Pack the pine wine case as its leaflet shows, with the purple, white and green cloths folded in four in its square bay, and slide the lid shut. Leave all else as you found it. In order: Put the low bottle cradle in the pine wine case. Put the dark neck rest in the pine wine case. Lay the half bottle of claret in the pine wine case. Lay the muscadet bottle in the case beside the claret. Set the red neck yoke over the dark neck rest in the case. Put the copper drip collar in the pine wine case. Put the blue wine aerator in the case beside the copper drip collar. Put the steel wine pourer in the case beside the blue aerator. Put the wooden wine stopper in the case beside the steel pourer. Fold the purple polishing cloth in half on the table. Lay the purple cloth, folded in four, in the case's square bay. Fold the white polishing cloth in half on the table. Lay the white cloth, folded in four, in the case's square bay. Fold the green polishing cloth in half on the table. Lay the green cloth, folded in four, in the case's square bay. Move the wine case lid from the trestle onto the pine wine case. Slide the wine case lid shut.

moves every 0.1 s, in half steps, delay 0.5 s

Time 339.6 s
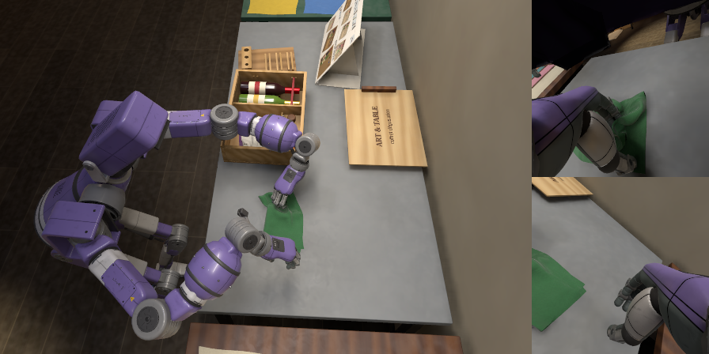C556 R494770358493600499599507507030t515524624i521569626m504569626r488570622e419744310 L500797428500600500564500577059t515488625i521413625m504416625r487417622e451747470

Lt500485498i500506500m500504499
Lt500490499m500504500r500503500
Lt500496500i500504500m500504500r500505500
Li500503500m500504500r500506500
Lt500501500r500505500
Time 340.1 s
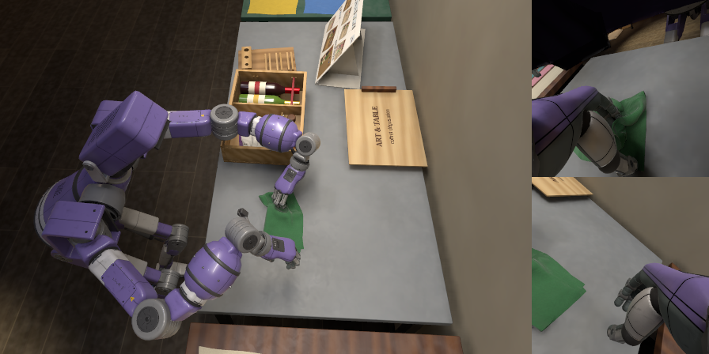C556 R494770358493600499599507507030t515524624i521569626m504569626r488570622e419744310 L500797428500600500564500577055t515485625i521416625m504416625r487418622e451747470

Lt500501500m500503500r500504500
hold
Lt500501500
L500496500t500503500i500499500m500499500r500499500
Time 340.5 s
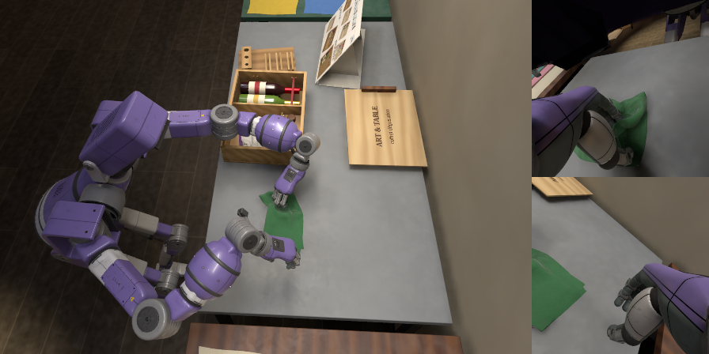C556 R494770358493600499599507507030t515524624i521569626m504569626r488570622e419744310 L500797428500600500564500577040t515476624i521422625m504421625r487423622e451747470

L500492500t500506500r500496500
L500486500t500508500i500498500m500497500r500494500
L500480500i500499500m500499500
L501478502502492499500
L501478502502484499500t500499500i500502500m500502500r500501500
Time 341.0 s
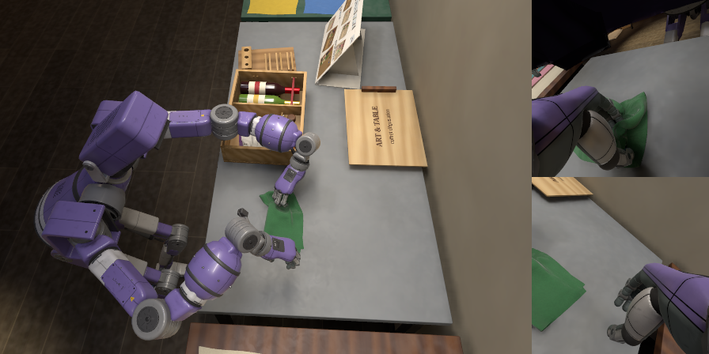C556 R494770358493600499599507507030t515524624i521569626m504569626r488570622e419744310 L500797428500600500564500577040t515478624i521423625m504423625r487427622e451747470

R500500500 L501472502500474500500t500494500i500503500m500501500
L502464503498468501500t500497500i500502500m500502500r500503500
L501462504498464501500t500497500i500501500m500501500e488478551
L499462503500464500500t500492500i500505500m500503500r500503500
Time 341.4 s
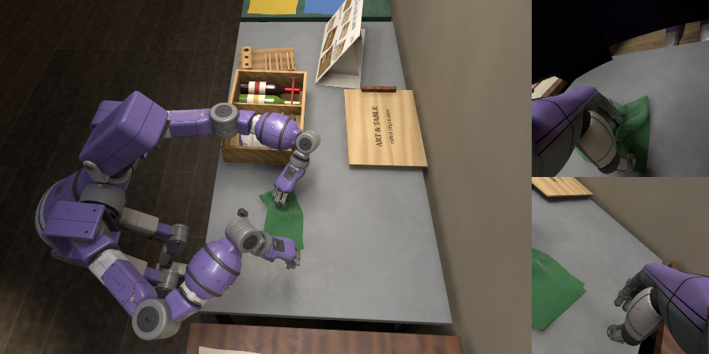C556 R494770358493600499599507507030t515524624i521569626m504569626r488570622e419744310 L500793428500600500562500578049t515485624i521421625m504421625r487421622e451745472

L501470502500472500500t500500501i500501500m500500501
L501478502498480501500t500494500i500504500m500502500
L501490502t500504500i500499500m500501500
L501496502499496498500
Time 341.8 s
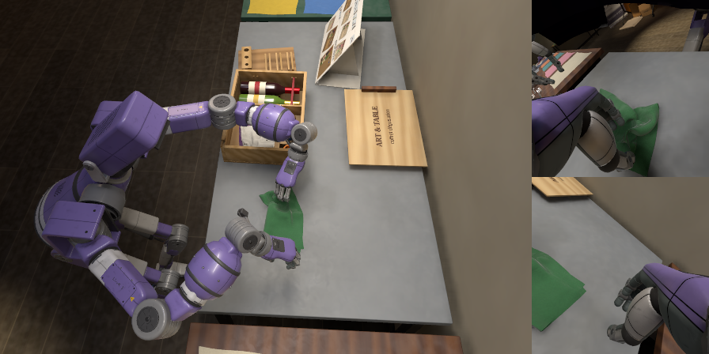C556 R494770358493600499599507507030t515524624i521569626m504569626r488570622e419744310 L500786429500600500542500591043t515481624i521424625m504423625r487423622e449741481

L500500500
hold
Lt500499500
R500504507 L500502500t500495500i500503500m500501500
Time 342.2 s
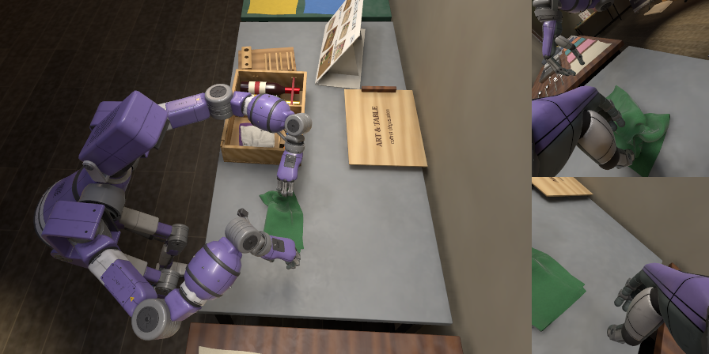C556 R494770358493600499599507507030t515524624i521569626m504569626r488570622e419744310 L500781429500600500527500596037t515478624i521427625m504425625r487425622e447739487

R501510516501500497500 L500504500498500501500t500498500i500502500m500502500r500501500
R505516526 L500506500494498502500t500495500i500503500
R505522533501500497500 L498508501492498503500t499500500m500502500r500503500
R504528543501500497500 L499512503491498504500t500497500i500502500m500501500
R506530549499500496500 L498512501489496502500t500492498i500505499m500503499r500503500
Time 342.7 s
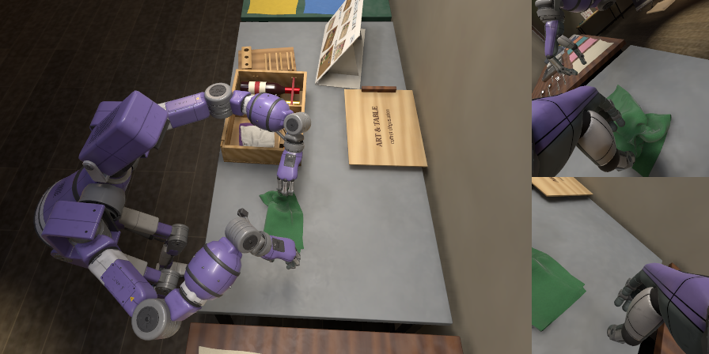C556 R494770359493600499599507507030t515524624i521569626m504569626r488570622e419744310 L500781429500600500527500596039t515480624i521426625m504425625r487425622e447739487

R508532552499500496500 L498512501489496502500t500501500i501500500m500500501
R507534553501500494500 L497512502489496502500t500495500i500503500m500502500r500503500
R505534552501500494500e518512524 L498512501489496502500t500502501i500500501
R507532550499500496500 L498512501488496503500t500499500i500501500r500503500
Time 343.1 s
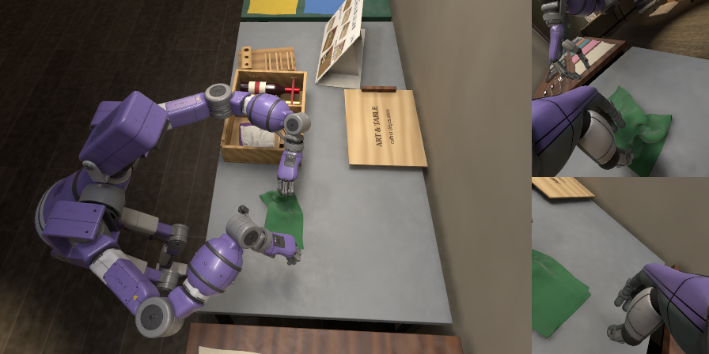C556 R495774364495600500600505507030t515524624i521569626m504569626r488570622e422747313 L500782429499600495526505596034t515477624i521429625m504428625r487427622e447742489

R508536548499500496500 L498512501488496503500t500493498i500505499m500504499
R505540544502500496500 L497514502488496503500t500499500i500503500m500505500r500502500
R503542527501500497500 L497518499489496502500t500498500i500502500m500501500r500502500
R501538512 L497522499491496501500t500503502m500500501
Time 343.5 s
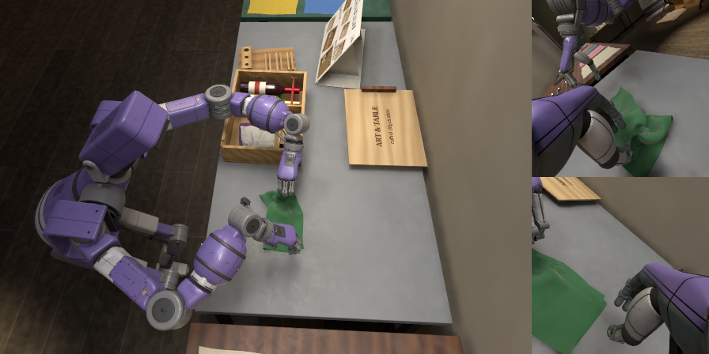C556 R497781376498600500600502507030t515524624i521569626m504569626r488570622e426750318 L499785429497599487523513597028t515473624i521431625m504429625r487430622e446745492

R499532503 L498522497t500499500i500502500m500501500
R500526500 L499524496497500499500t501490497i500506498m500504499e500504500
R500522500 L499518496t500501500i500500501m500502500e501506497
R500516500 L501512497i500498501e501506497
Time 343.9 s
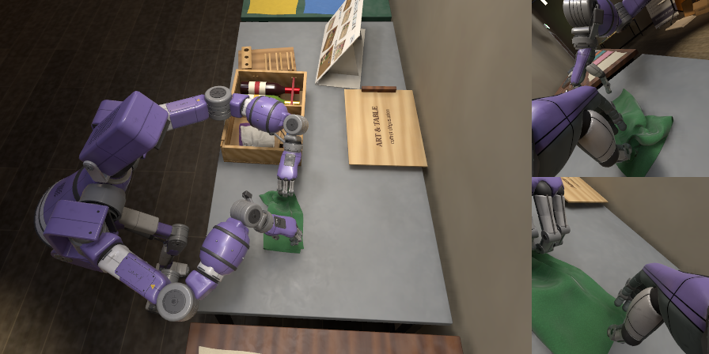C556 R498789386501600500600499507030t515524624i521569626m504569626r488570622e429755323 L499788429495598478519522596021t515470623i521435625m504433625r487433622e444750494

R500508500 L499508498
R500504500
L500500500
hold
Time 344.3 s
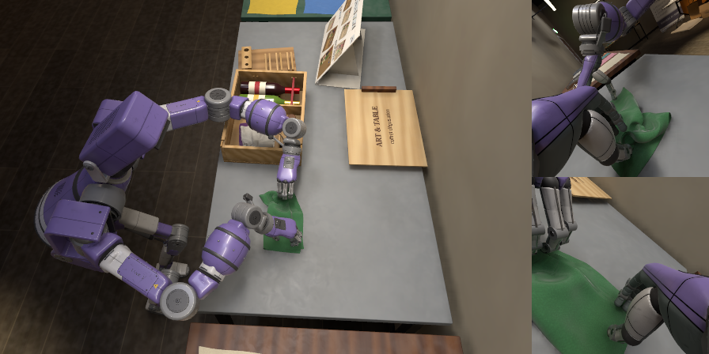C556 R498796386502600500600498507030t515524624i521569626m504569626r488570622e429758324 L499793428496597475518526595015t516466623i521438624m504435625r487434622e444752495

hold
L499496496
L501494490
Rt501501500i500501499 L500496486
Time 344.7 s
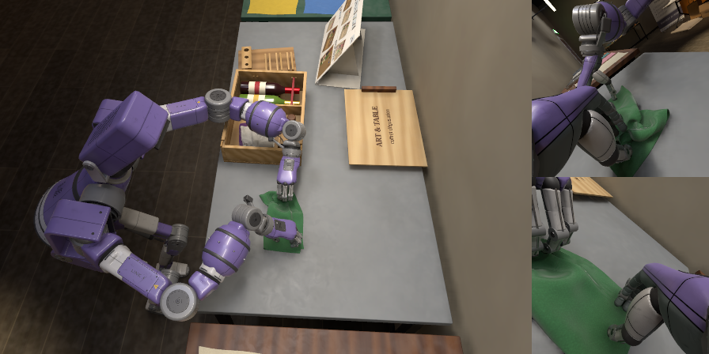C556 R498797387502600500600498507030t515524624i521569626m504569625r488570622e429758324 L499794428496597475518526595022t515472624i521435626m504435625r487434622e444752495

L498502487
L499508491
L499510496t500497500i500502500m500502500r500502500
Ri500500501 L501506497t500496499i500504499m500501499r500507500
L499502496t500498500i500503500m500502500r500503500
Rt501501501 Lm500501500r500504500
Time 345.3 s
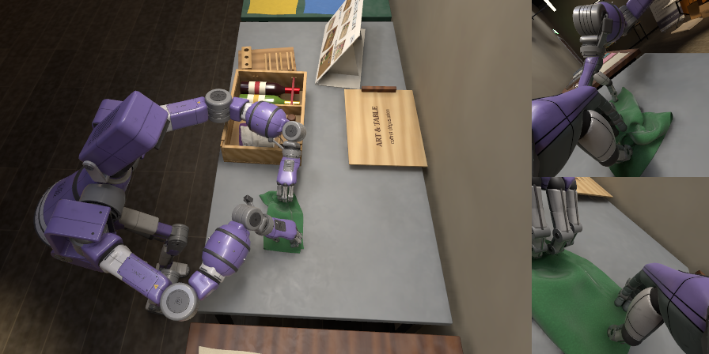C556 R498797387502600500600498507030t515524624i521569625m504569625r488570622e429758324 L498793425496597475518526595022t515472624i521435626m504435625r487434622e444752494

L501502497t500496499i500503499m500501500r500503500
L501502497t500499500i500503500m500502500
L499502496t500497500i500505500m500505500r500504500
Rt501500500 L499500496t500498501r500506500
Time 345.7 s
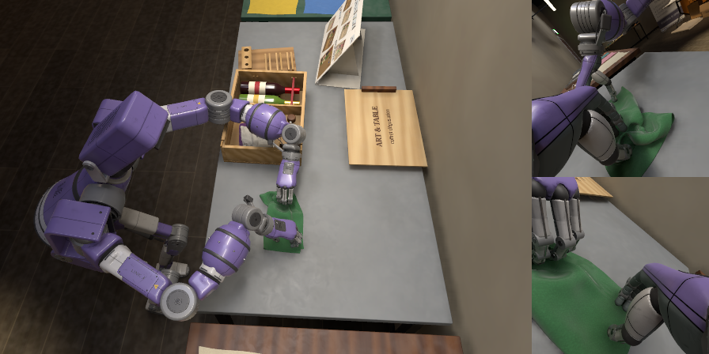C556 R498797387502600500600498507030t515524624i521570626m504569625r488570622e429758324 L498795424496597475518526595017t515469624i521438625m504436625r487439622e444753493

L501500497i500505500m500505500r500506500
Lt500496500i500506500m500505500r500506499
L502500499t500495500i500506500m500505500r500506499
Rt501500499 Lt500495500i500506499m500505500r500505500
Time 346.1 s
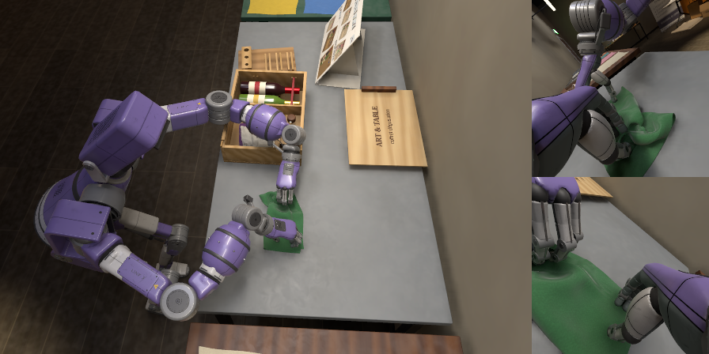C556 R498797387502600500600498507030t515525625i521570626m504569625r488570622e429758324 L498795424496597475518526595014t515468624i521440625m504438625r487442622e444753493

Lt500495500i500507498m500505500
Lt500494500m500505500
Lm500506500
Rt501500500 Lt501493498i499503499m500503499
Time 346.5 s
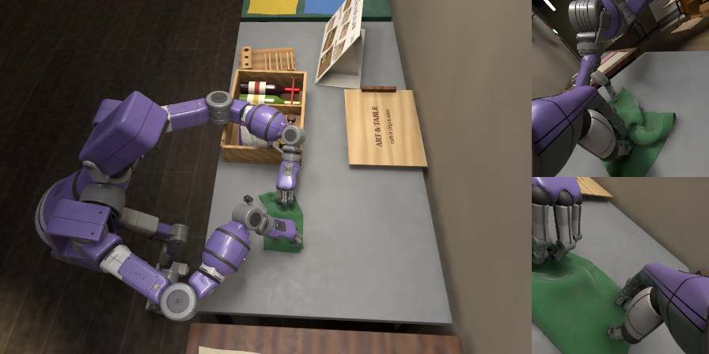C556 R498797387502600500600498507030t515524625i521570626m504569625r488570622e429758324 L498795423496597475518526595005t515465624i521446626m504444625r487449622e444753493

Lt501485495i498508497m501505497
Ri500499499 Lt502478492i498512495m501507496
Lt502477492i498513495
Li499513495
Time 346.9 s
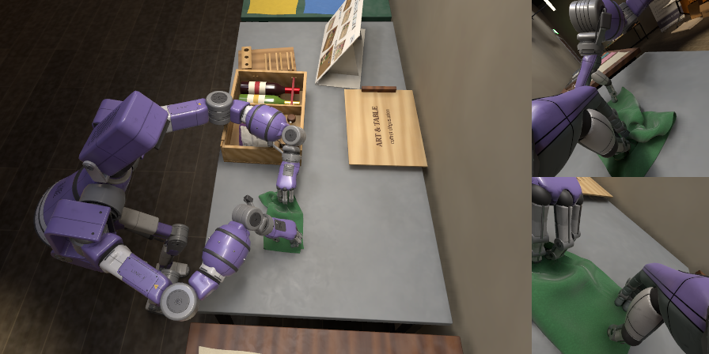C556 R498797387502600500600498507030t515524624i521570626m504569625r488570622e429758324 L498795423496597475518526595000t515463626i522449626m504448626r487453622e444753493

hold
Ri500501501
Lt502477491
Rt501501501m499500500
hold
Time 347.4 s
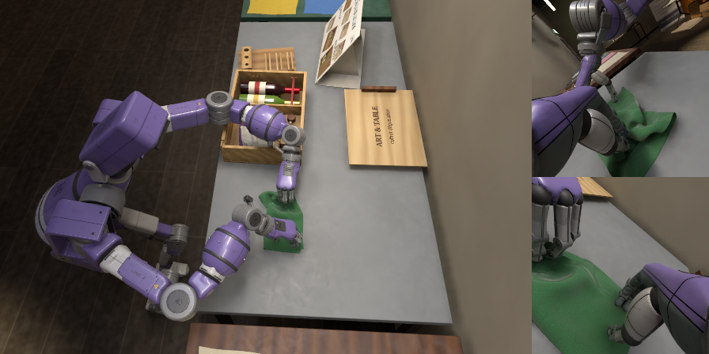C556 R498797387502600500600498507030t515524624i521569625m504569625r488570622e429758324 L498795423496597475518526595000t514463626i520449626m504449626r487453622e444753493

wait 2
Rm501500500 L501498502
L502492506
Rt501500500 L501488512
L501486516
L501486516
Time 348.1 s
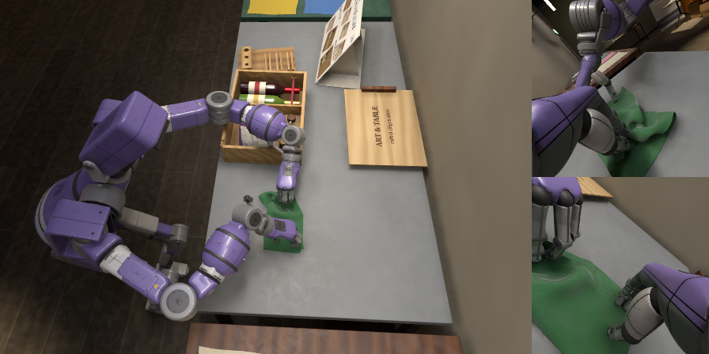C556 R498797387502600500600498507029t515525625i521569626m503569625r488570622e429758324 L498795423496597475518526595000t515463626i522449626m504449626r487453622e444753493

L503488515
L502494511
hold
Rt501500500
